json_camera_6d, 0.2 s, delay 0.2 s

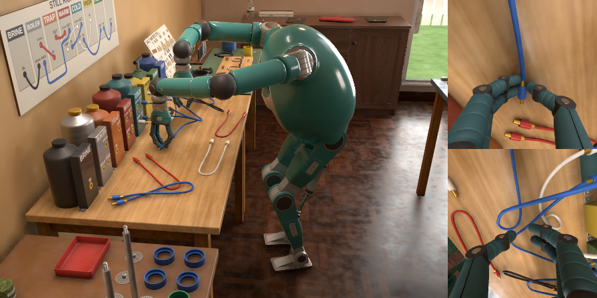R -170 -195 1948, 0 89 45, -91 -19 38, 21, tips 0 -19 146, 12 18 147, -12 21 147. L -243 -21 1824, 3 92 39, 85 18 -50, 8, tips 0 14 145, 12 -10 146, -12 -13 146. Base. Camera 821, -2 -89 -45
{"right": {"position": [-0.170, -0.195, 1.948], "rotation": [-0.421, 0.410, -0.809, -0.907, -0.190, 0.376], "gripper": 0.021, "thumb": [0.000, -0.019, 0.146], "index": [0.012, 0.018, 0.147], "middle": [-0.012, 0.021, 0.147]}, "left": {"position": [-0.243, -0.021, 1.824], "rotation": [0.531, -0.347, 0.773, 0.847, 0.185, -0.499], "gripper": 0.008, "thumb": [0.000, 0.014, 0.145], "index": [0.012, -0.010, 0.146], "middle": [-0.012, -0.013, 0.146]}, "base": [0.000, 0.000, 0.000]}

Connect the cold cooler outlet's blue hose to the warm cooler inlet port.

{"right": {"position": [-0.165, -0.221, 1.941], "rotation": [-0.421, 0.412, -0.808, -0.907, -0.188, 0.377], "gripper": 0.019, "thumb": [0.000, -0.018, 0.146], "index": [0.012, 0.018, 0.147], "middle": [-0.012, 0.019, 0.147]}, "left": {"position": [-0.243, -0.020, 1.824], "rotation": [0.531, -0.346, 0.773, 0.847, 0.184, -0.499], "gripper": 0.000, "thumb": [0.000, -0.005, 0.136], "index": [0.012, 0.003, 0.141], "middle": [-0.012, 0.002, 0.141]}, "base": [0.000, 0.000, 0.000]}
